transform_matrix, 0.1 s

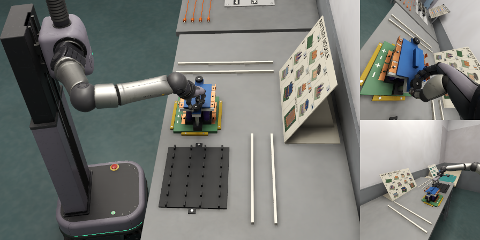R 502 -289 118, 0 0 -100, 68 73 -1, 25, tips 13 22 104, 20 59 106, 5 60 106, -8 36 47. Base. Camera 451 -1626 1263, -1 74 -67, 99 -8 -9
matrix: -0.730 0.684 -0.002 0.502 0.684 0.730 -0.005 -0.289 -0.002 -0.005 -1.000 0.118; gripper: 0.025; thumb: 0.013 0.022 0.104; index: 0.020 0.059 0.106; middle: 0.005 0.060 0.106; ring: -0.008 0.036 0.047
base: 0.000 0.000 0.000

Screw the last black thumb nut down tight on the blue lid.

matrix: -0.920 0.393 -0.001 0.501 0.393 0.920 -0.004 -0.290 -0.001 -0.004 -1.000 0.118; gripper: 0.031; thumb: 0.012 0.018 0.104; index: 0.020 0.062 0.106; middle: 0.005 0.064 0.106; ring: -0.008 0.035 0.047
